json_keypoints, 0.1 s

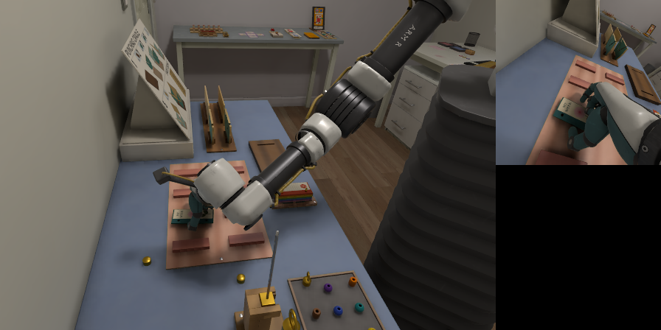R 346 -572 776, 15 -22 -96, -82 -57 0, 37, tips 15 11 112, 15 82 114, 6 43 74, -10 41 66, -21 39 59. Base. Camera 764 -205 1310, -73 -39 -57, -50 86 5
{"arm": {"points": [328.2, -546.3, 891.8, 369.5, -556.3, 776.1, 322.6, -588.6, 776.1], "thumb": [15.1, 10.8, 112.5], "index": [15.2, 82.0, 113.5], "middle": [6.2, 43.4, 74.0], "ring": [-9.9, 40.6, 65.8], "little": [-21.3, 39.0, 59.4]}, "base": [0.0, 0.0, 0.000]}

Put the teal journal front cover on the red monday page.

{"arm": {"points": [328.1, -546.4, 885.8, 369.6, -556.6, 770.1, 322.7, -588.7, 770.1], "thumb": [15.0, 10.8, 112.5], "index": [15.2, 82.2, 113.5], "middle": [6.2, 43.5, 73.3], "ring": [-9.9, 40.6, 65.2], "little": [-20.7, 39.0, 58.6]}, "base": [-0.2, -0.1, 0.000]}
